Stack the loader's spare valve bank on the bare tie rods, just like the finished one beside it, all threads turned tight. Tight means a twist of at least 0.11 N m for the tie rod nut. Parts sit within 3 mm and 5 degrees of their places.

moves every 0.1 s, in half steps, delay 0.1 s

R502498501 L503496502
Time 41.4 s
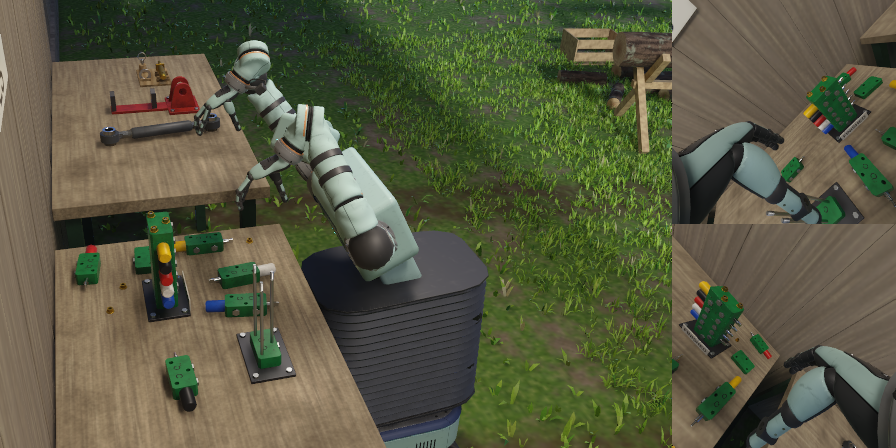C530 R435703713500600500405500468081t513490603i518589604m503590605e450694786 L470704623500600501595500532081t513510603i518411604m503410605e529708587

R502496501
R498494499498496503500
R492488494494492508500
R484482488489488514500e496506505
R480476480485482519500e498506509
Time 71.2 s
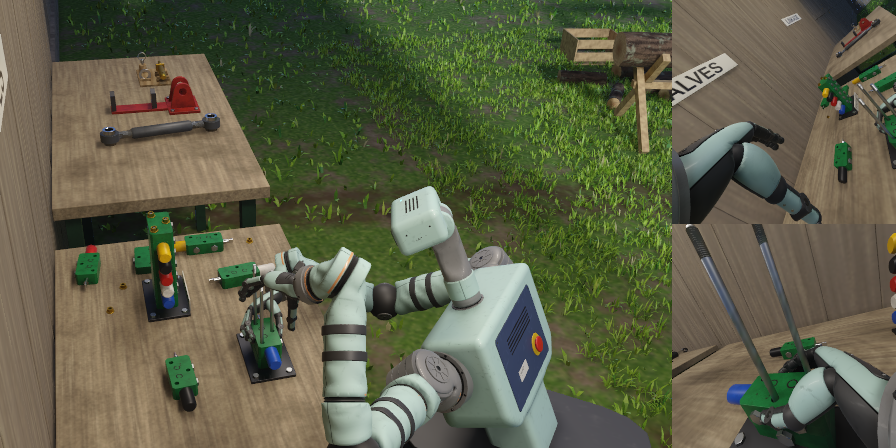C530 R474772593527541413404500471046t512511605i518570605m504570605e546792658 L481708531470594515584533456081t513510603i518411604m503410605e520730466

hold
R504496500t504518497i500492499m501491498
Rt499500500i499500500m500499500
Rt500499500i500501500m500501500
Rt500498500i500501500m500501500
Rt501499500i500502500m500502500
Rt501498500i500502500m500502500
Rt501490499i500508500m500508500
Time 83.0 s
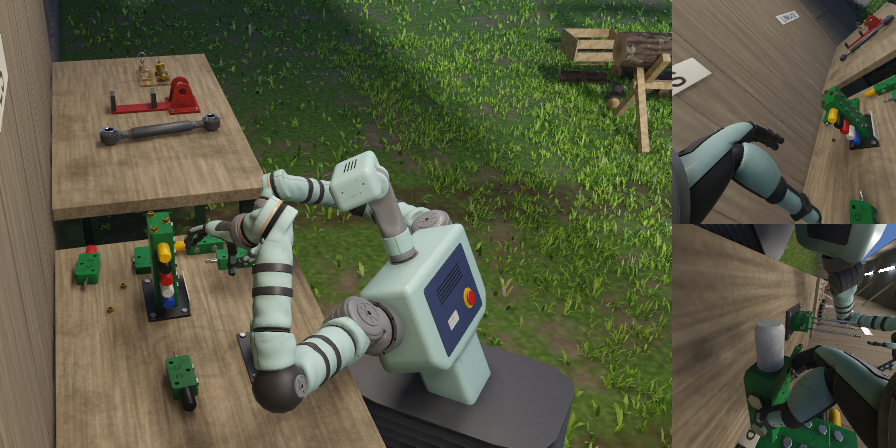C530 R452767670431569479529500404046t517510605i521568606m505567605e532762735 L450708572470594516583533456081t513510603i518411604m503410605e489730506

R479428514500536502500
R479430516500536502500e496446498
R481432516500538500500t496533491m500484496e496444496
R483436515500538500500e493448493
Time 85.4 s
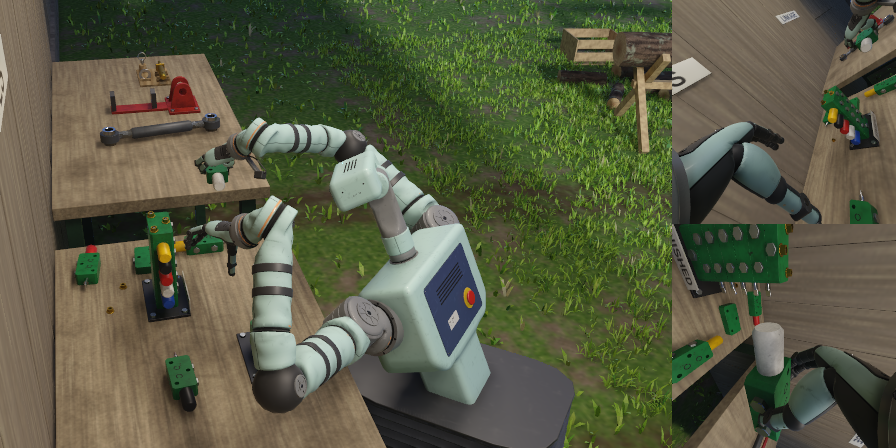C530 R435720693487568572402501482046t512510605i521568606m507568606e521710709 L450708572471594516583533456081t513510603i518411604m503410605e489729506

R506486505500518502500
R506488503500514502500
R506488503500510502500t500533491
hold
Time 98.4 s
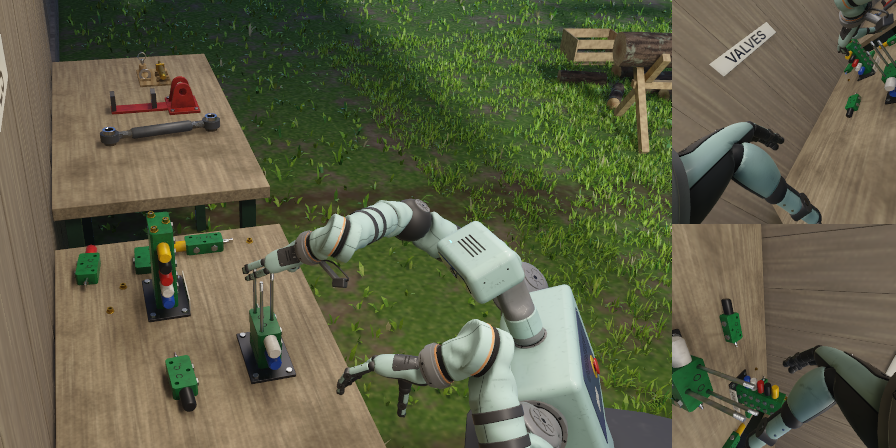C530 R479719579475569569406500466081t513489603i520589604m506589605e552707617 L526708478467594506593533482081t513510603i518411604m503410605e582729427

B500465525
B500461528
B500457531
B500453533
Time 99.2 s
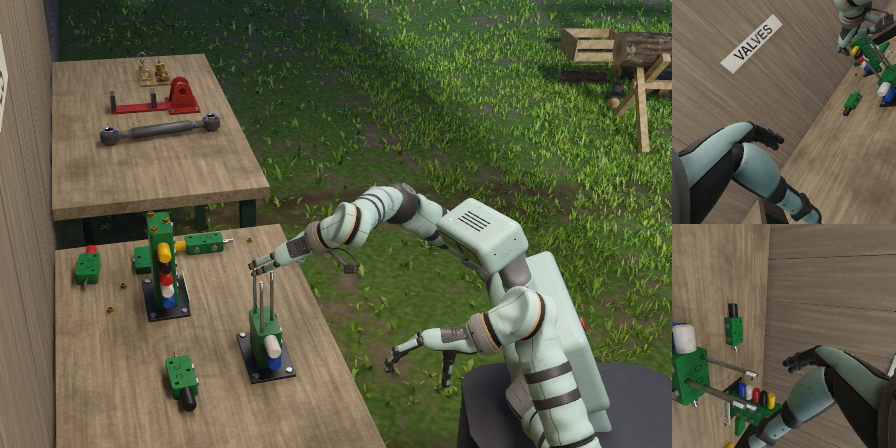C530 R480719585463569563414500449081t513489603i520589604m506589605e545707635 L545708494466594500594534500081t513510603i518411604m503410605e610729454

B501438544
B501436546
B501433547
B501431548
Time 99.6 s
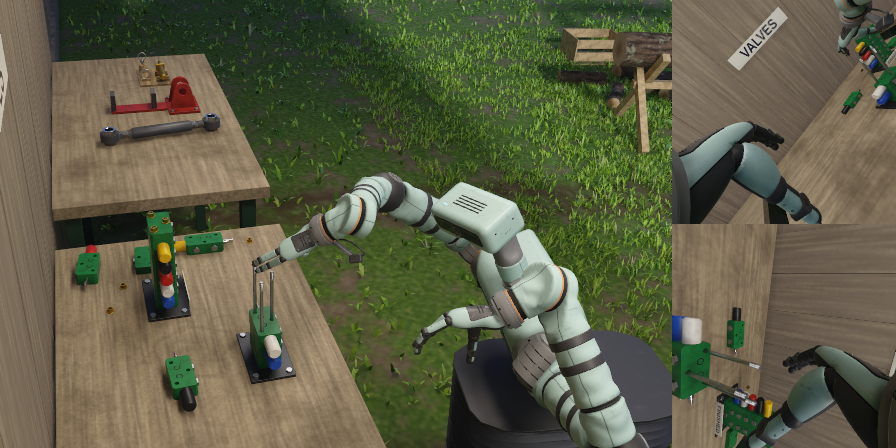C530 R481719589455569557422500438081t513489603i520589604m506589605e538707648 L558708508467594496593534512081t513510603i518411604m503410605e627729477

B502430550
B502429551
B502427552
B501426552
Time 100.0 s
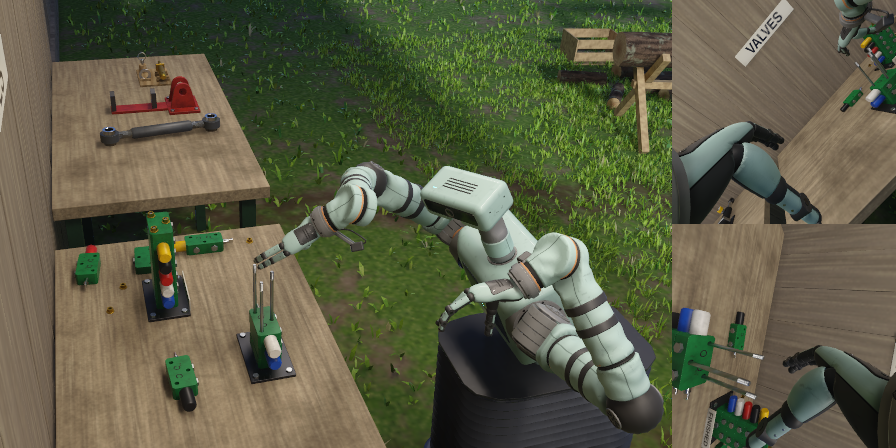C530 R480719594447569550432500427081t513489603i520589604m506589605e528707661 L569708525468594491590534526081t513510603i518411604m503410605e642729506

B501426553
B502426553
B502425553
B502426552
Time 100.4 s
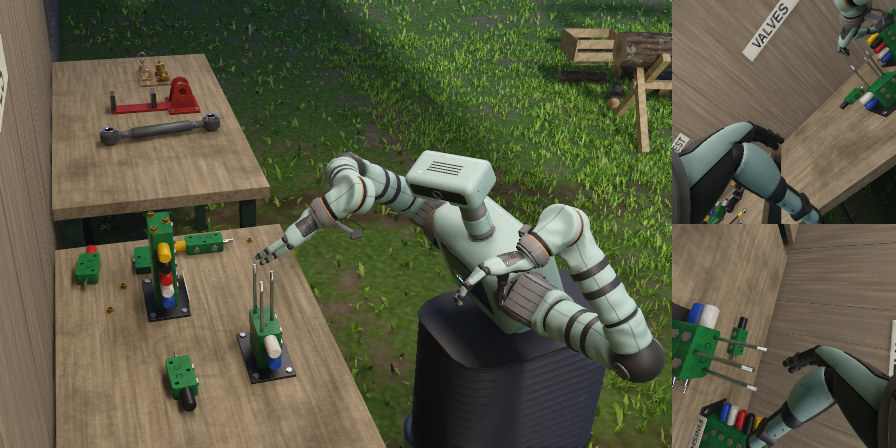C530 R480719600439568540445500417081t513489603i520589604m506589605e516707672 L578708546470594486585534541081t513510603i518411604m503410605e653729538

B502427552
B502428552
B501429551
B501430549
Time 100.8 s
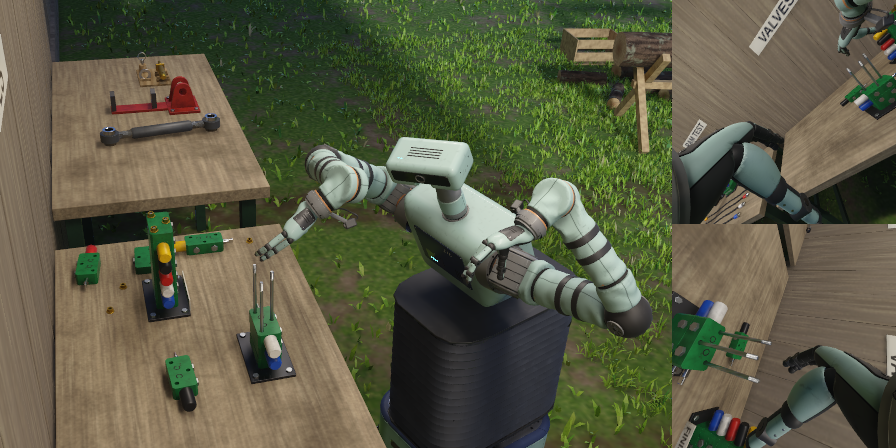C530 R477719604434569530459500409081t513489603i520589604m506589605e501707682 L583708567473594481577533554081t513510603i518411604m503410605e659729572

B501432548
B501434547
B501436545
B501439544
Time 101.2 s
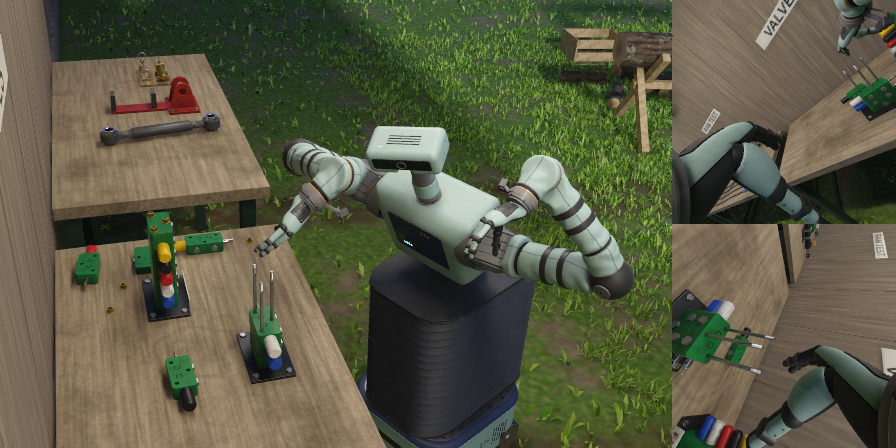C530 R475719609430569520473500404081t513489603i520589604m506589605e487707689 L585708588476594477568534565081t513510603i518411604m503410605e659729603

B501442542
B501444539
B501447537
B500451535
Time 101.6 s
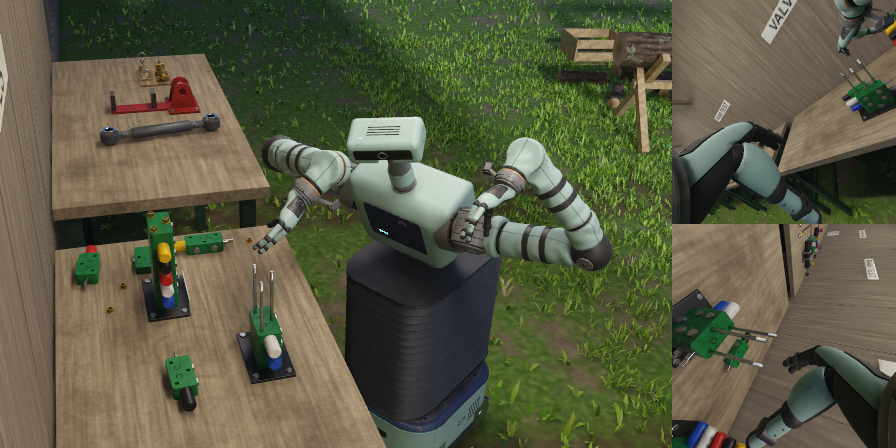C530 R472719612428569511485500401081t513489603i520589604m506589605e474707693 L584708605479594474560533573081t513510603i518411604m503410605e656729630

B500455532
B500458530
B500462527
B500466524
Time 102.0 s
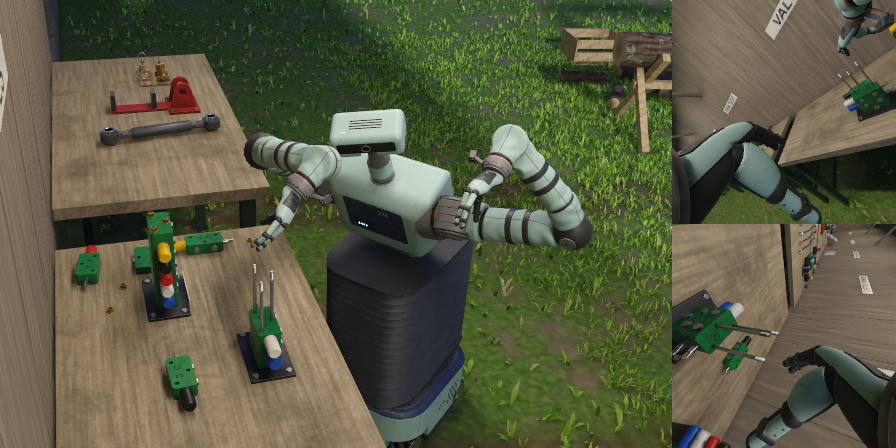C530 R470719614427569503496500400081t513489603i520589604m506589605e463707695 L581708619482594472552534579081t513510603i518411604m503410605e650729651

B500471521
B500475518
B500479515
B500483512
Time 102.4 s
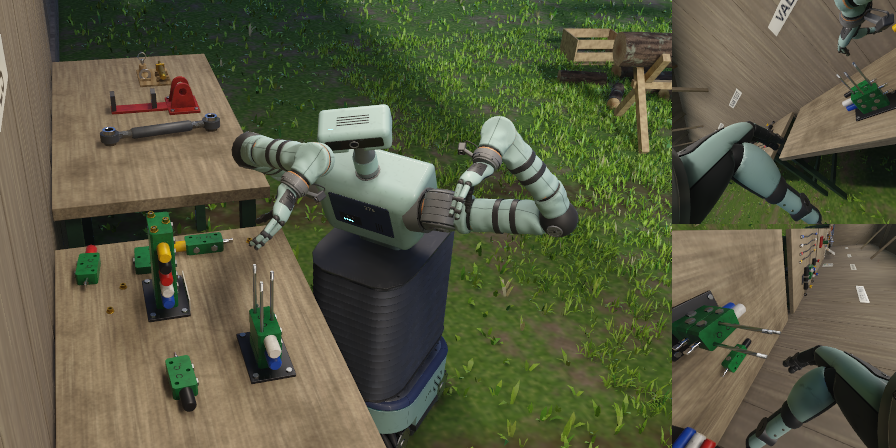C530 R468719615427569499502500400081t513489603i520589604m506589605e456707696 L579708627484594471547533582081t513510603i518411604m503410605e646729665

B500488508
B500493505
hold
hold
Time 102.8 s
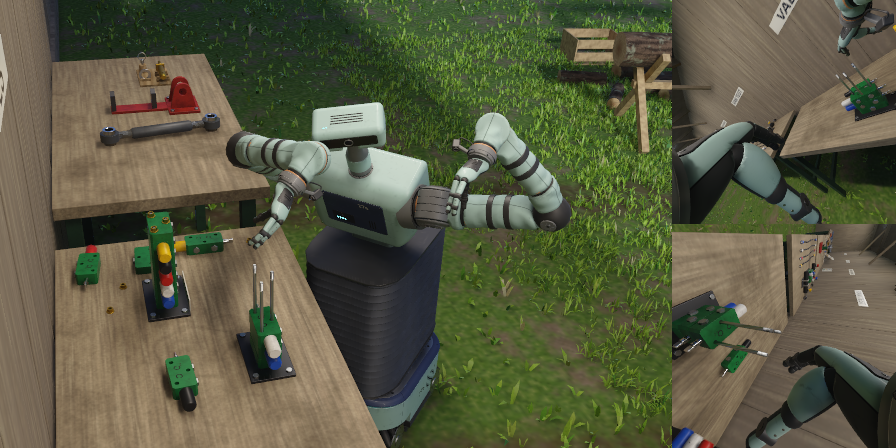C530 R467719616427569497505500400081t513489603i520589604m506589605e453707696 L578708631484594470544533583081t513510603i518411604m503410605e644729670

hold
hold
hold
E498501
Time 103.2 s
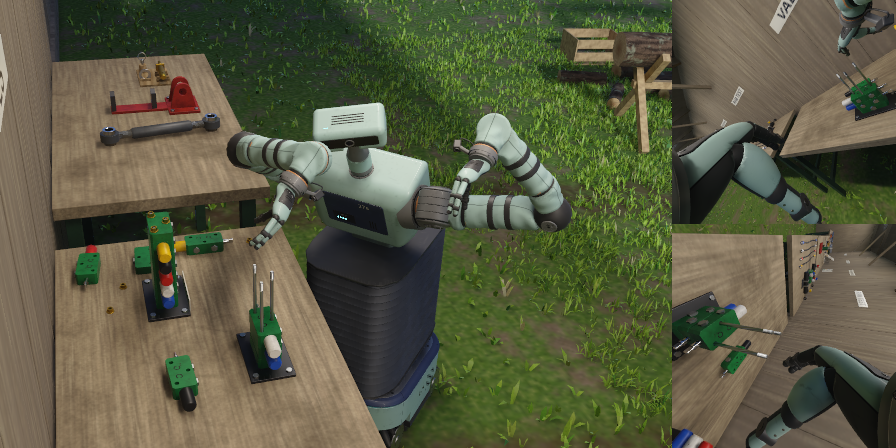C530 R467719616427568497505500400081t513489603i520589604m506589605e453707696 L578708631484594471544533583081t513510603i518411604m503410605e644729670

E484505
E457512
E423522
E392531
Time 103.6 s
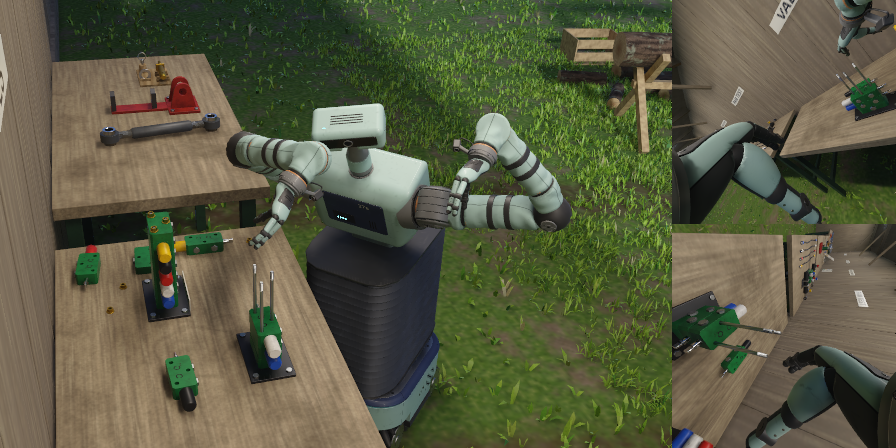C530 R467719616427569497505500400081t513489603i520589604m506589605e453707696 L578708631484594470544533583081t513510603i518411604m503410605e644729670

E370537
E359540
E363539
E379534
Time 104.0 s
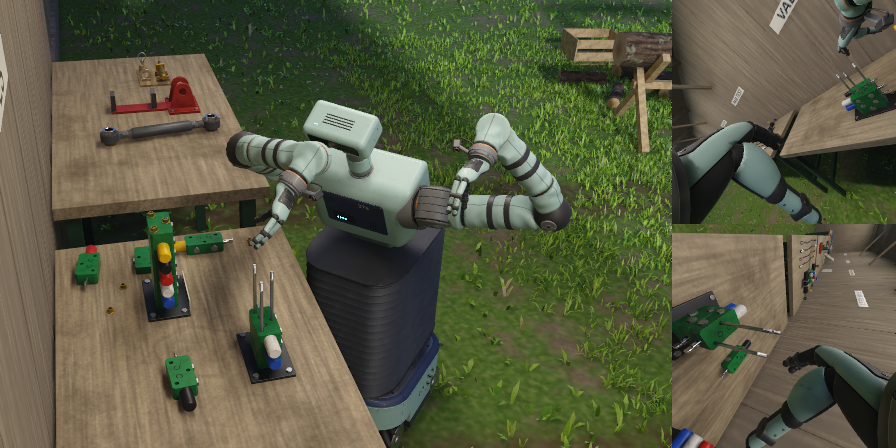C530 R467719616427569497505500400081t513489603i520589604m506589605e453707696 L578708631484594470544533583081t513510603i518411604m503410605e644729670

E407526
E443516
hold
hold
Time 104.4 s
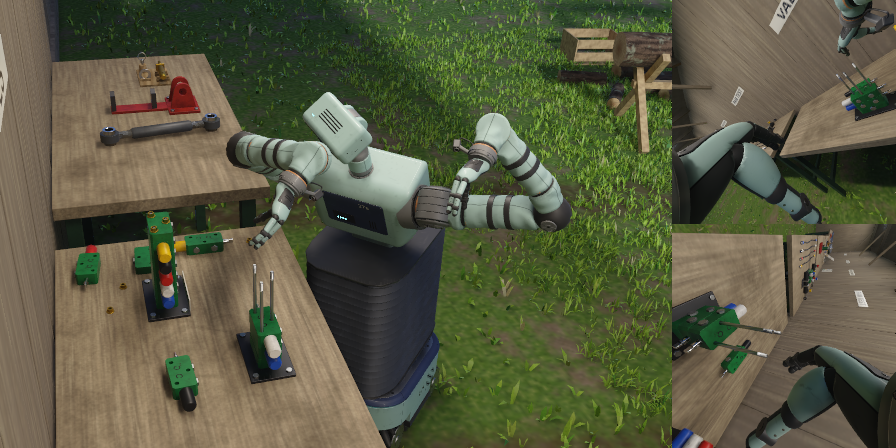C530 R467719616427569497505500400081t513489603i520589604m506589605e453707696 L578708631484594470544533583081t513510603i518411604m503410605e644729670

hold
hold
hold
hold
R477496508498504496500
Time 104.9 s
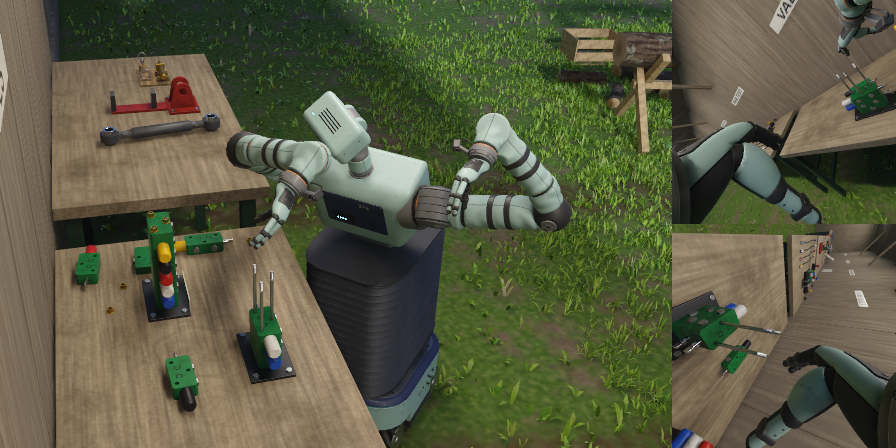C530 R467719616427569497505500400081t513489603i520589604m506589605e453707696 L578708631484594470544533583081t513510603i518411604m503410605e644729670

R455494511497510494500
R434492515494516490500
R417490520494520487500
R406490525493522484500
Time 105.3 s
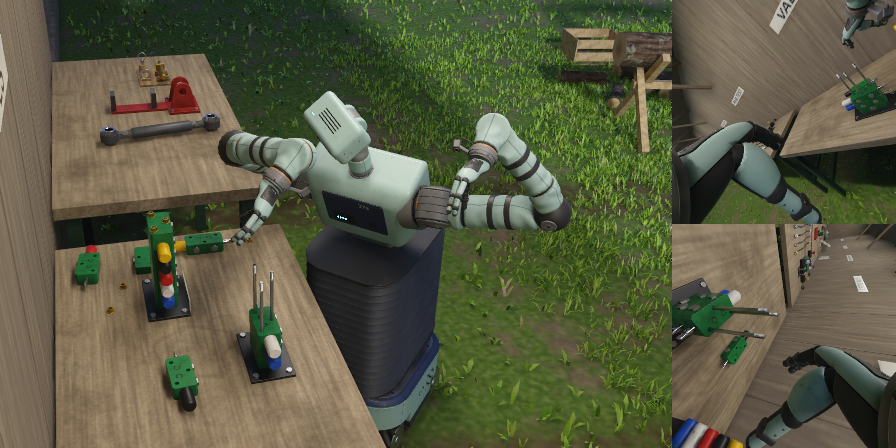C530 R456718618431573501496497400081t513489603i520589604m506589605e448707698 L578708631484594470544533583081t513510603i518411604m503410605e644729670

R399490528491524483500
R397492531489526482500
R396494533488528484500
R397494536488528484500
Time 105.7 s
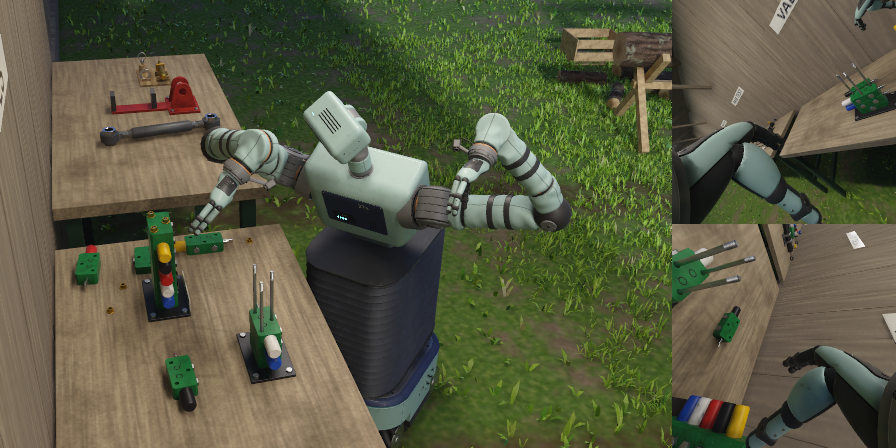C530 R435717624442581507477492403081t513489603i520589604m506589605e436709705 L578708631484594470544533583081t513510603i518411604m503410605e644729670

R399494537488526484500
R399496540487528486500
R400498542486528485500
R402502543486528485500e465510538
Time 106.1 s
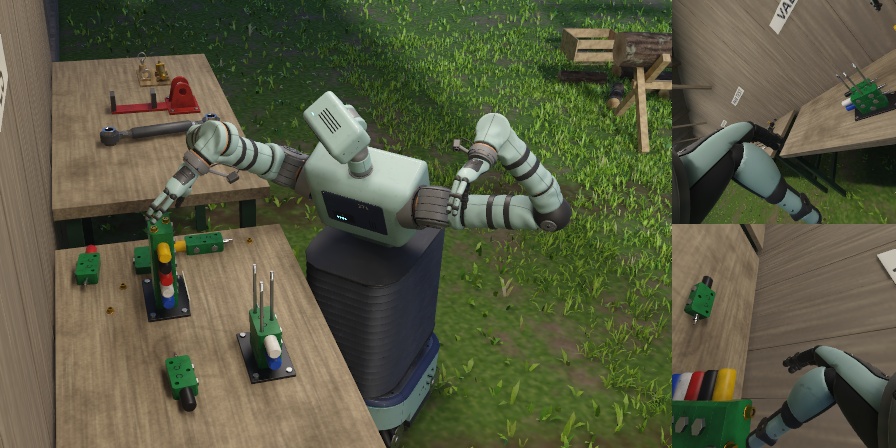C530 R412717632454588510456487411081t513489603i520589604m506589605e426711713 L578708631484594470544533583081t513510603i518411604m503410605e644729670

R403506546485528487500
R403510549485530487500
R405518550486530485500
R411528551486530485500
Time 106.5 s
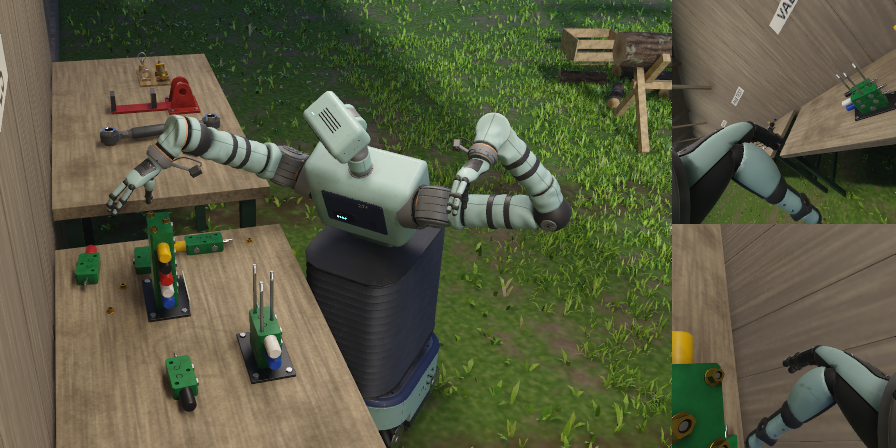C530 R391720641467594508436484425081t513489603i520589604m506589605e418713722 L578708631484594470544534583081t513510603i518411604m503410605e644729670

R418540552487530486500
R424550553488530484500
R430556555488530484500
R437562554490530485500
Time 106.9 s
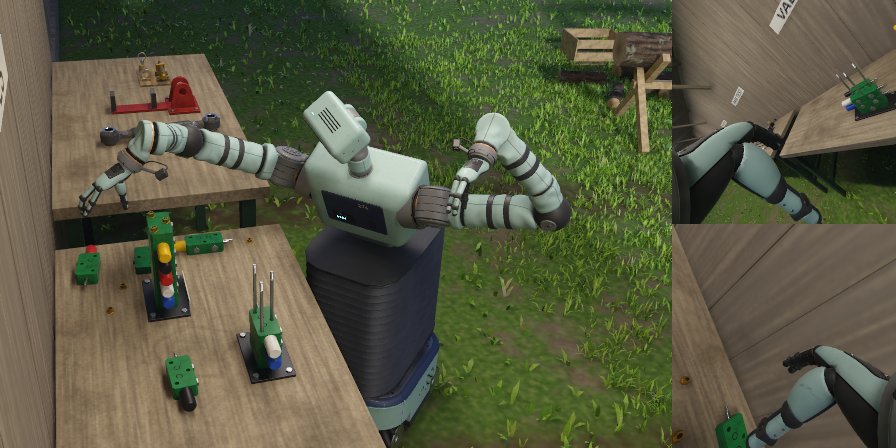C530 R374730652480598505419486444081t513489603i520589604m506589605e411719731 L578708631484594470544533583081t513510603i518411604m503410605e644729670

R440568553493530484500
R445572552493528484500
R452574549494528487500e487522532
R463572541496524491500
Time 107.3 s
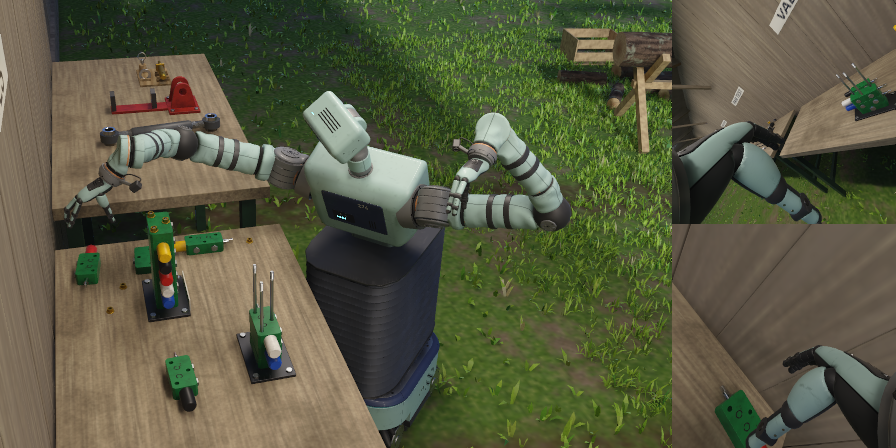C530 R361746663492600501407493464081t513489603i520589604m506589605e405725740 L578708631484594470544533583081t513510603i518411604m503410605e644729670

R471568534498520492500
R478560527498516492500
R486552520498514495500
R492540514499510497500
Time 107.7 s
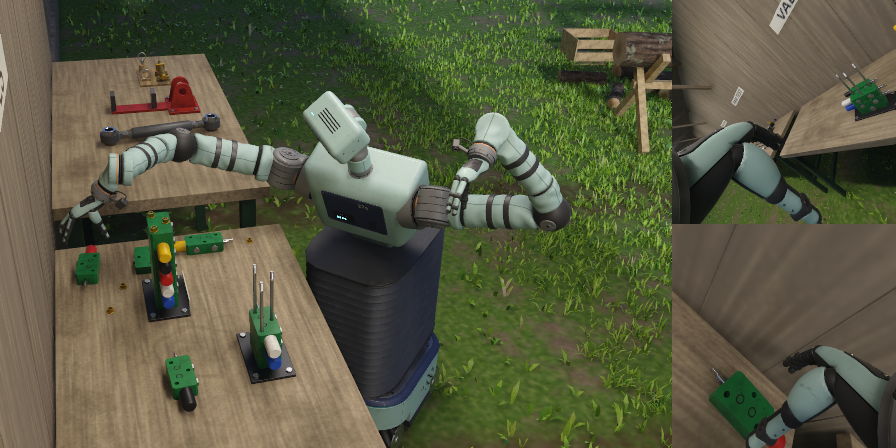C530 R355761670498600500402499478081t513489603i520589604m506589605e403729746 L578708631484594470544533583081t513510603i518411604m503410605e644729670

R495526509499506497500
R499512506
hold
hold
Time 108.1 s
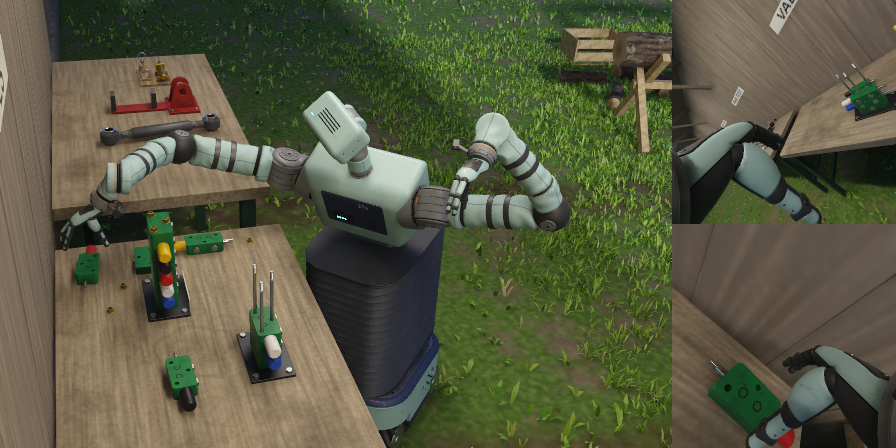C530 R354767671500600500402500482081t513489603i520589604m506589605e403731747 L578708631484594470544533583081t513510603i518411604m503410605e644729670

hold
hold
hold
R503496499
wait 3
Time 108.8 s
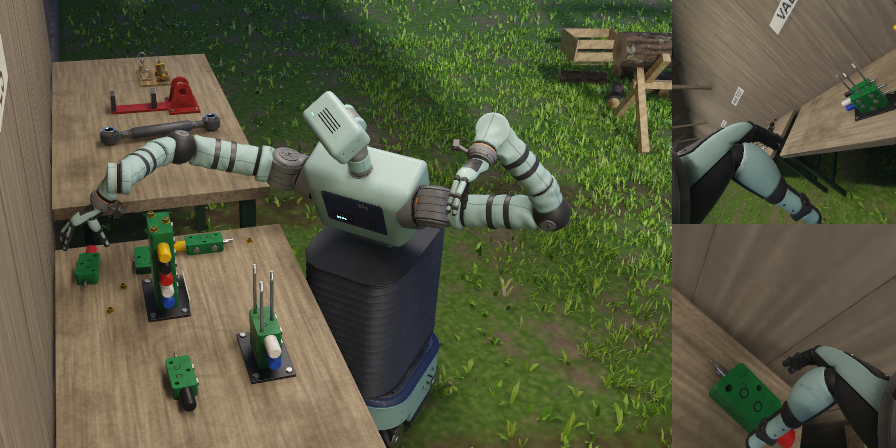C530 R354767671500600500402500482081t513489603i520589604m506589605e403731747 L578708631484594470544533583081t513510603i518411604m503410605e644729670

R501518503t500505501i500496501m500495500
R501540503
R501548503500502500500t499505501i500494501
R502546501t499507500i500495500m500495500
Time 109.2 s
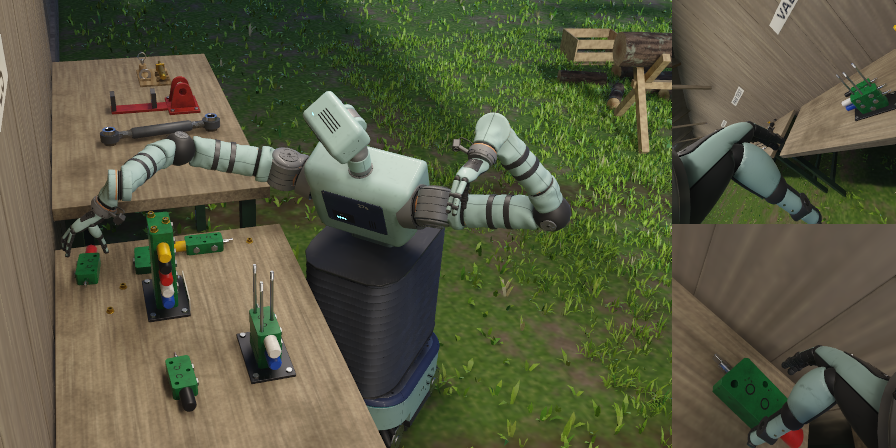C530 R354773671500600500402500482079t513493604i520585605m506585605e402732747 L578708631484594470544533583081t513510603i518411604m503410605e644729670

R501540503i500495500m500495500
R501530503t500505500i500496500m500495500
R502514501t500506500i500496500m500495500
R502502501t500506500i500496500m500495500
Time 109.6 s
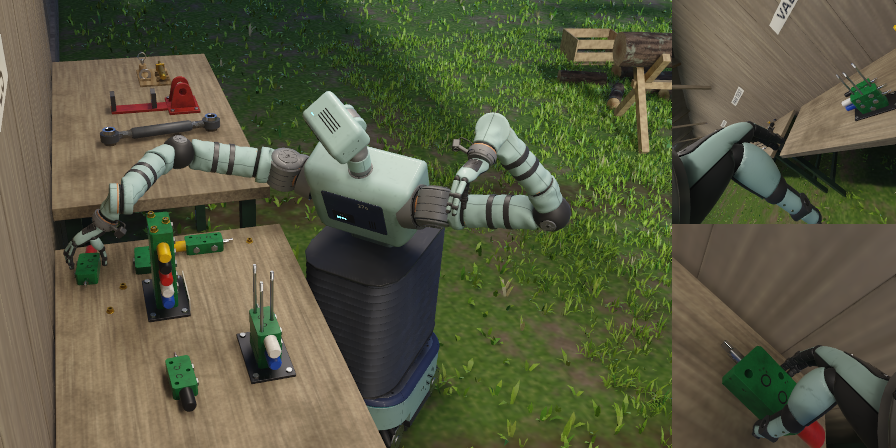C530 R354781671500600500401500483067t513500604i520579606m505580605e402735747 L578708631484594470544533583081t513510603i518411604m503410605e644729670

Rt500506500i500496500m500495500
Rt500506500i500496500m500495500
Rt500505500i500496500m500495500
Rt500505500i500496500m500501500
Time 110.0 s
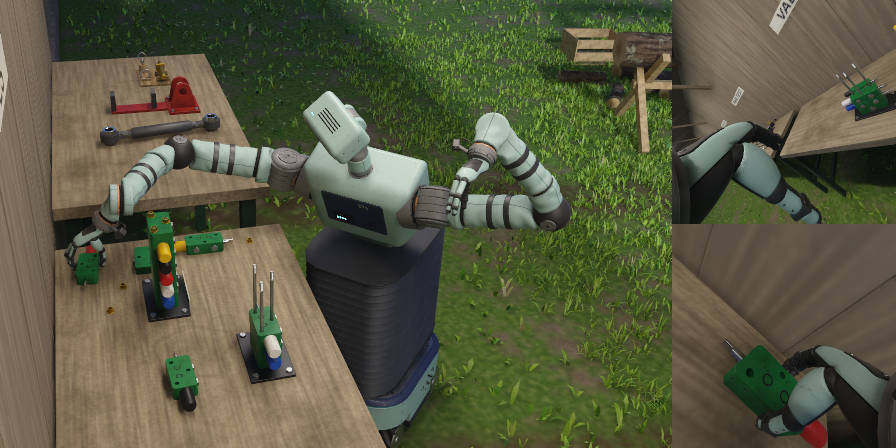C530 R354782671500600500401500483055t513507604i520574606m505575605e401736747 L578708631484594470544533583081t513510603i518411604m503410605e644729670

Rt500500501i500496500m500501500
Ri500496500
Rt500499500i500496500
Rt501506500i500498500m500497500
Rt501519497i499492499m500491499
Rt502530493i499486498m500485497
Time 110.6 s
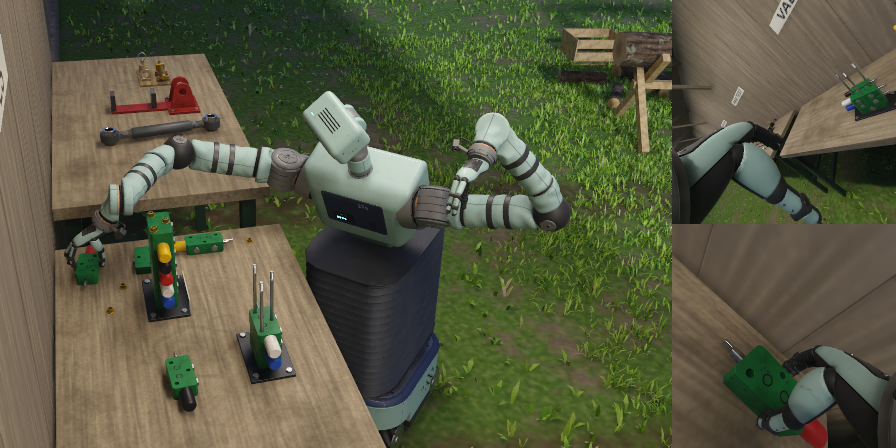C530 R354782671500600500401500483052t513508605i520570606m505575605e401736747 L578708631484594470544533583081t513510603i518411604m503410605e644729670

Rt502532492i499484498m500484497
Rt503533491i499481497m499482496
R501492503
R501480503
R503464502i498482497
R509444505500494500500
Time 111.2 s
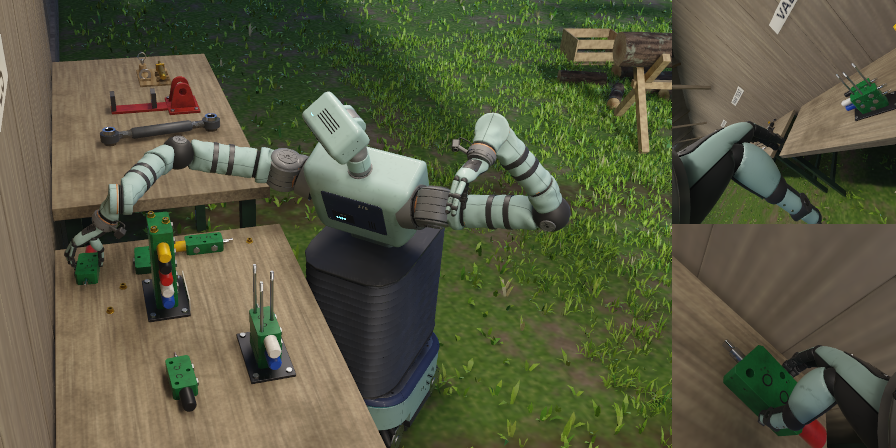C530 R354781671500600500401500483048t513510605i520569605m505574605e401735747 L577708631485594471544533583081t513510603i518411604m503410605e644730670

R516434509500488500500
R525428517500480500500
R537434521500470500500
R546444524502466501500
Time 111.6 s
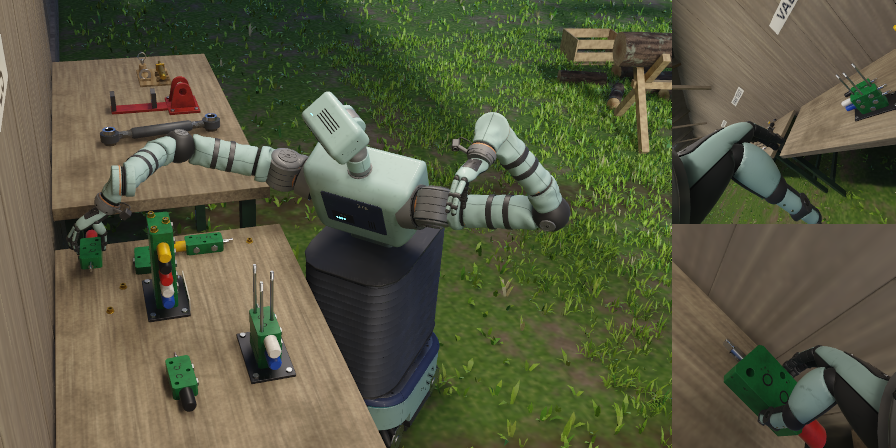C530 R357769673501600500404501471048t513510605i520569605m505574605e402732751 L578707631484594470544533583081t513510603i518411604m503410605e644729670

R552450525503464499500
R556452527501462498500
R559452526501462498500
R561456526503464499500
